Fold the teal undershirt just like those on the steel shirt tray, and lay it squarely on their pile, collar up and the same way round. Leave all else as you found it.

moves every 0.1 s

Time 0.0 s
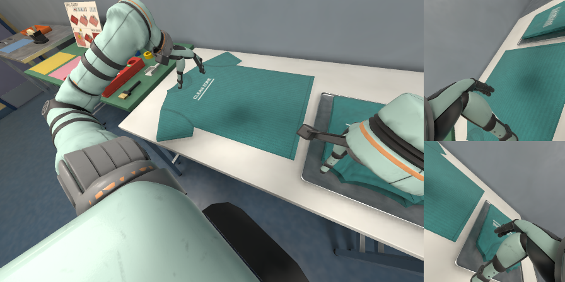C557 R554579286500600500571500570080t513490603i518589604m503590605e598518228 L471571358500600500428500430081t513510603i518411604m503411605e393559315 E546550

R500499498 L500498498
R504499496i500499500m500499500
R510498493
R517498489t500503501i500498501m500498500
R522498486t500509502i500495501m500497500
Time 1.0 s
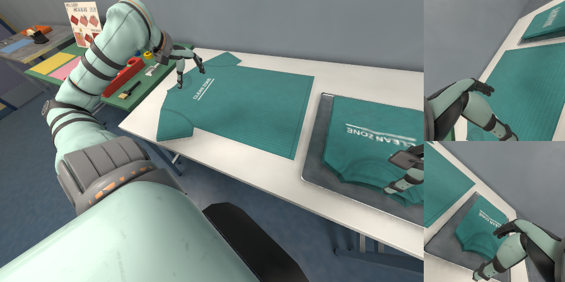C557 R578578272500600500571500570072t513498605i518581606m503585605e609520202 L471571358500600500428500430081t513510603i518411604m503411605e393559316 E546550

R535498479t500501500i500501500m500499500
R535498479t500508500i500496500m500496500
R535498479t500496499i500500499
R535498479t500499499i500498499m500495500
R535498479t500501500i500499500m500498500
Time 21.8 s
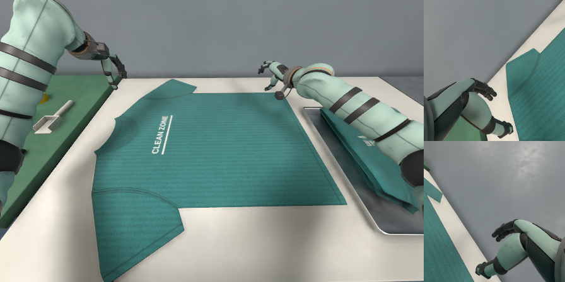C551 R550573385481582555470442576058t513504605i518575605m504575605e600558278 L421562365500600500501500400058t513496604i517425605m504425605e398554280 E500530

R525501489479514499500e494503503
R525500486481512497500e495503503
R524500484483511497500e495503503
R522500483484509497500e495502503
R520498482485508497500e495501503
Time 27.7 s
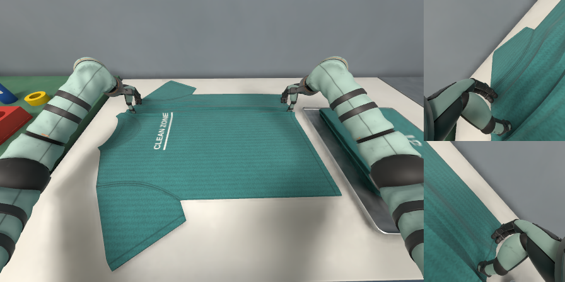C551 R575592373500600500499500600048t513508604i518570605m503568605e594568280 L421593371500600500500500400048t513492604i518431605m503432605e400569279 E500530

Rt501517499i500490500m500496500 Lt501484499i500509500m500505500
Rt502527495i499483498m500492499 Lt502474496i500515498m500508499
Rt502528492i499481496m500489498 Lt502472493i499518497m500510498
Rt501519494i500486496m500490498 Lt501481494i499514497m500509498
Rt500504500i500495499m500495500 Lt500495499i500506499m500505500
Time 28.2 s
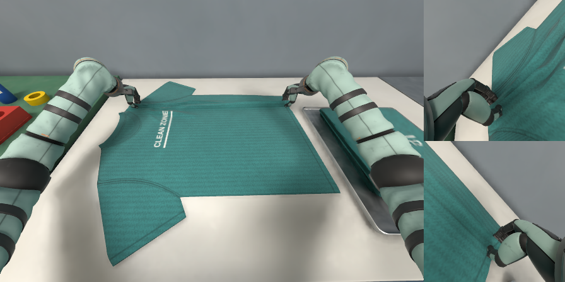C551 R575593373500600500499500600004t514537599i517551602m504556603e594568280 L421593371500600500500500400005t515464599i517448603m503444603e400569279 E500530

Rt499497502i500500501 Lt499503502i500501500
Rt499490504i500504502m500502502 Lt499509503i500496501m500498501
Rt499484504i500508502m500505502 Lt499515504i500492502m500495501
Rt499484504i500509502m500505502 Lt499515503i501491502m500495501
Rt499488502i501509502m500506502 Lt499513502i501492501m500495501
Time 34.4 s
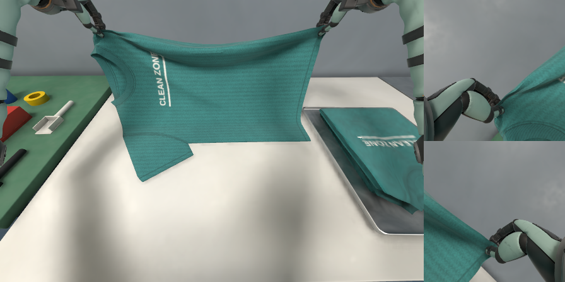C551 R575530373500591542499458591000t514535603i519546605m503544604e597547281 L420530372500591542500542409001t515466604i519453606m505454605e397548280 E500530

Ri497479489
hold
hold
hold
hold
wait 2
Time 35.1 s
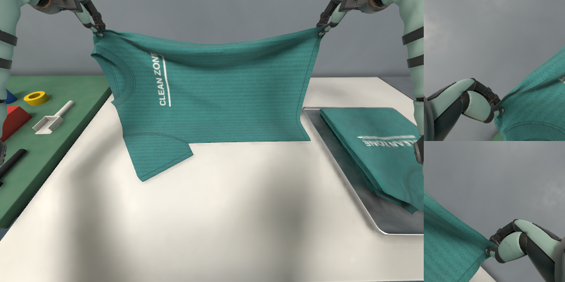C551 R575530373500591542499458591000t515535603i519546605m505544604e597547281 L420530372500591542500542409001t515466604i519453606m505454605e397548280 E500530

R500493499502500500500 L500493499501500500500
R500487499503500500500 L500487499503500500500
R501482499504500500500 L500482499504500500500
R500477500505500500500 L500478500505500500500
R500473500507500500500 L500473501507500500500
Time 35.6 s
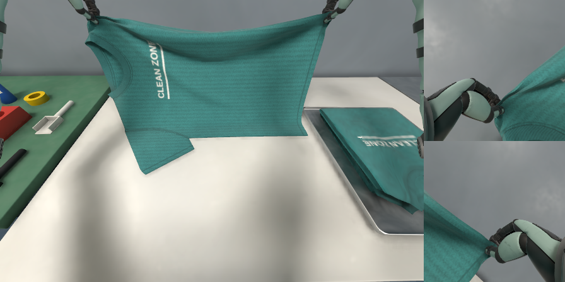C551 R575522374500587549499451587000t515535603i519546606m505544604e596544282 L420522373500588548500548412001t515466603i519453606m505453605e398545281 E500530

R500470501508500500500 L499470501508500500500
R501469501507500501500 L500469500508500500500
R500469500508500500500 L500469500508500500500
R500469500508500500500 L500469501507500500500
R500469501508500500500 L500469501508500500500
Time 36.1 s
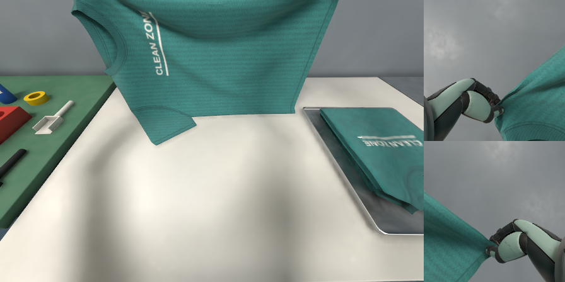C551 R575505376500580560499440580000t515535603i519546606m505544604e594538283 L420505375500580560500560420001t515466603i519453606m505453605e401538282 E500530

R500469501508500500500 L500469500508500500500
R500469500508500500500 L499469500508500500500
R500469500508500500500 L500469501508500500500
R500469500508501500500 L500469501508499500500
R500469501507501500500 L501469500508499500500
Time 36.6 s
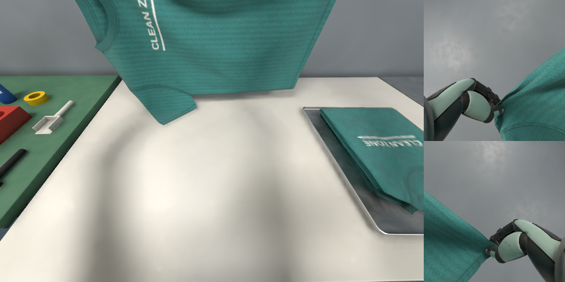C551 R575488378500570571500429570000t515535603i519546606m505544604e589530284 L420488376500570571500571430001t515466603i519453606m505453605e405531283 E500530

R500469501507500500500 L501469500507500500500
R500469500508500500500 L500469500507500500500
R500469500508500500500t502527485 L500469500508500500500
R500470500508500500500 L500469500508500500500
R499470500507500500500 L500470500508500500500
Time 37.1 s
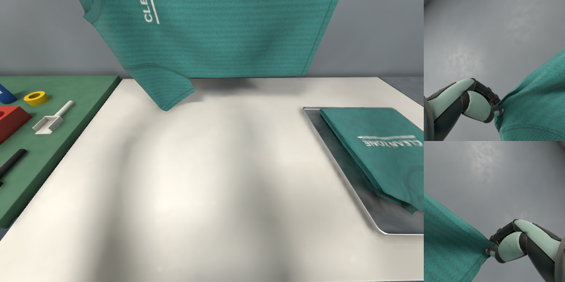C551 R575471379499560580500420560000t515535603i519546606m505544604e584520283 L420471378500560580500580440001t515466603i519453606m505453605e411521283 E500530

R500473500507501500500 L500472500507499500500
R500476499506501500500 L500476500506499500500
R500481499505500499500 L501481499505500501500
R500486499504500500500 L500486498504500501500
R500492498 L500492498
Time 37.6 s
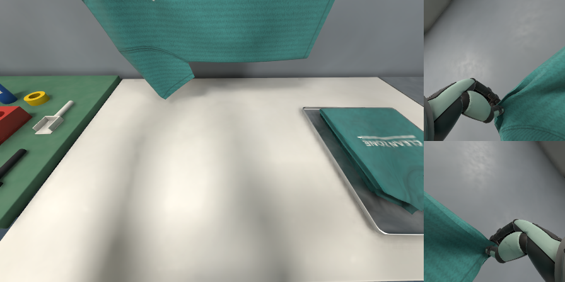C551 R575461380499553585500415553000t515536603i519546606m505544604e578512282 L420461379499553585500585447000t515466603i519453606m505453605e416513282 E500530

hold
hold
hold
hold
hold
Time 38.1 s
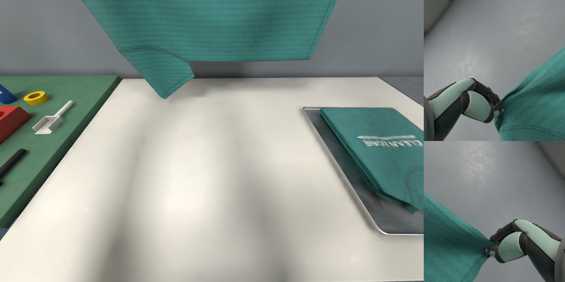C551 R575461380500553585500415553000t515536603i519546606m505544604e578511282 L420461379499553585500585447000t515466603i519453606m505453605e416513282 E500530

R500500497
hold
R500499497 L500499497
hold
hold
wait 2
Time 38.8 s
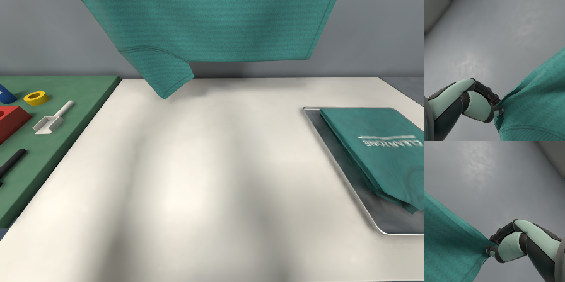C551 R575461380500553585500415553000t515536603i519546606m505544604e578512282 L420461379499553585500585447000t515466603i519453606m505453605e416513282 E500530

hold
R500504497 L500503497499500499500
R500510496498500500500 L500509496
R500515494497500500500 L500515494498500500500
R500518491497500500500 L500519491497500500500
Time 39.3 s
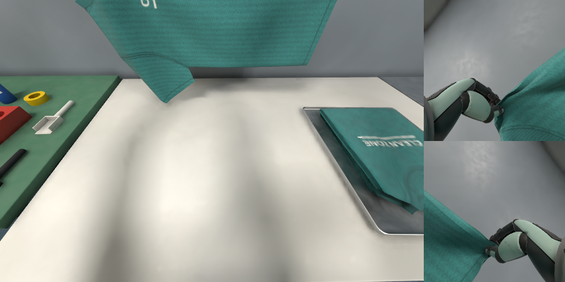C551 R575467379500556583500417556000t515536603i519546606m505544604e581517283 L420467377500555583500583445000t515466603i519453606m505453605e413518283 E500530

R500521487497500500500 L500521488496500500500e483520500
R500522483496500500500e521523498 L500522484496500500500
R500521480496499500500 L500521479496501500500
R500518477496499500500 L500518476496501500500
R500517475496499500500 L501517475496500500500
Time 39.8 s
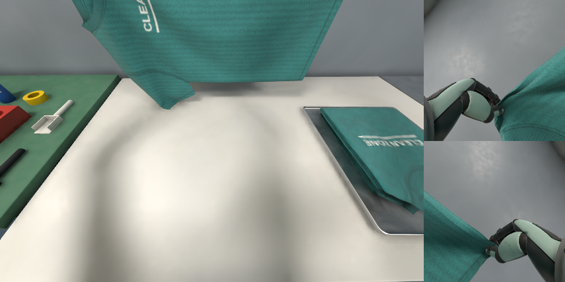C551 R575478369500561579500421561000t515535603i519546606m505544604e593529281 L420479367499561579500579439001t515466603i519453606m505453605e402529281 E500530

R500517475496500500500 L500517475496500500500
R501518476496500500500 L500518476496501500500
R501519477496499500500 L500519477496501500500
R500519478496499500500 L500519478496500500500
R500519478496500500500 L500519478496500500500
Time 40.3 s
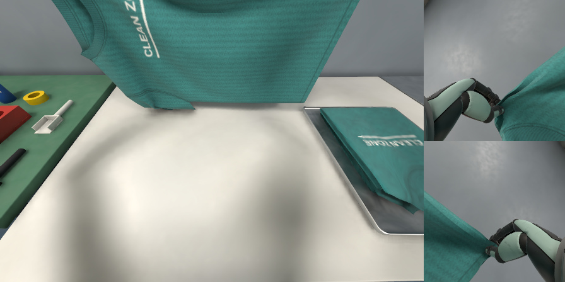C551 R575490357500565576499424565000t515535603i519546606m505544604e603538276 L420490355499566575500575434001t515466603i519453606m505453605e392538275 E500530

R500520478496500501500 L500520478496500499500
R500520478496500501500 L500520479496500499500
R500521479496500500500 L500520479496500500500
R501521479496500500500 L499520479496500500500
R501520479496499500500 L500521479496501500500
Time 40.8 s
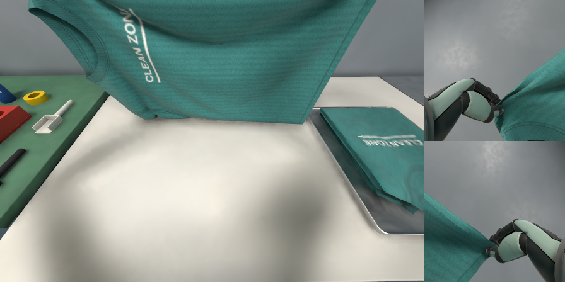C551 R575503345500570571500429570000t515535603i519546606m505544604e613544268 L420503344499570571500571430001t515466603i519453606m505453605e383544268 E500530

R500520478496499500500 L500521479496501500500
R500520478496500500500 L499520479496500500500
R501520479496500500500 L499520478496500500500
R501520479496500500500 L500520478496500500500
R500520479496500500500 L500520479496500500500
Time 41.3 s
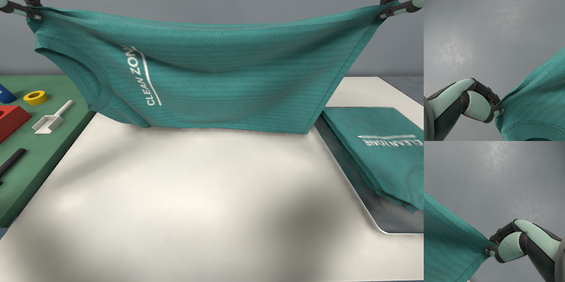C551 R575515334500574567499433574000t515535603i519546606m505544604e621548258 L420515332500574567500567426000t515466604i519453606m505454605e375548257 E500530

R500520479496500500500e509507484 L500520479496500500500
R501520479496500500500e508509485 L500519479496500500500
R501518481497500500500 L500517481497500500500
R500515483497500500500 L499515484497500500500
R500511487497500500500 L499512487497500500500
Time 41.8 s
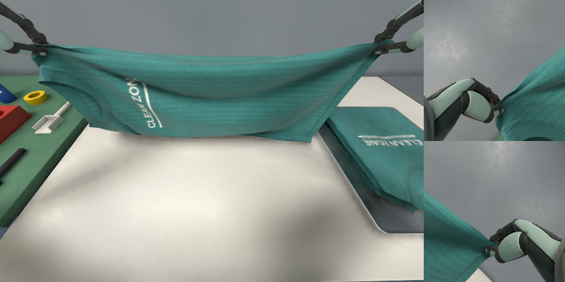C551 R575526324500578563499437578000t515535603i519546606m505544604e626552248 L420526323500578563500563422001t515466604i519453606m505454605e369551247 E500530

R500508490 L500508490
R501503494 L500503494
R501500498
hold
R500498499499500500500
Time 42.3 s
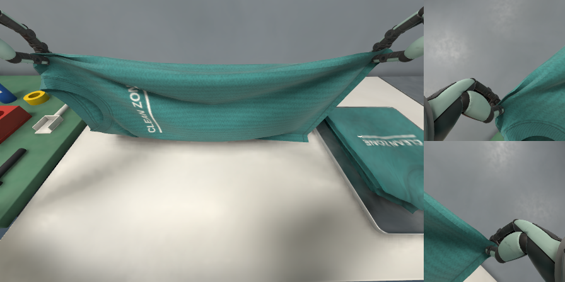C551 R575528322500579562499438579000t515535603i519546606m505544604e626553246 L420528321500579562500562421001t515466604i519453606m505454605e369552245 E500530

hold
hold
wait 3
R501499500 L499498500
hold
R500498499 L500499499
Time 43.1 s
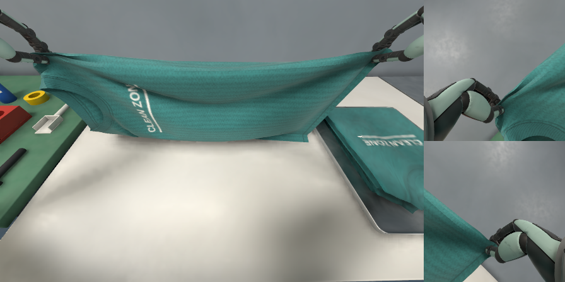C551 R576528323500579561499439579000t515535603i519546606m505544604e626553246 L420527321500579562500562421000t515466604i519453606m505454605e369552246 E500530

hold
hold
hold
hold
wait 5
R500495502501500500500 L500494502
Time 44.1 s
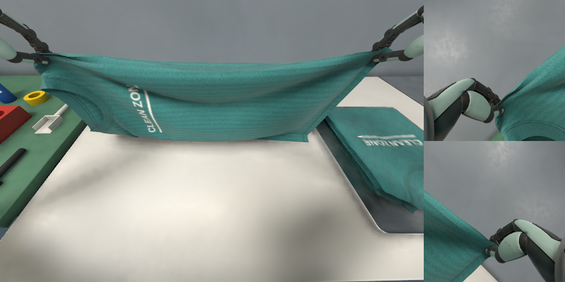C551 R575528323500579561499439579000t515535603i519546606m505544604e626552246 L420528321500579562500562421000t515466604i519453606m505454605e369552246 E500530

R500490505 L500490506501500500500
R501486509502500500500 L499486509
R501483512503500500500 L500483512502500500500
R500480515503500500500 L500480515503500500500
R499477517503500500500 L500477516504500500500
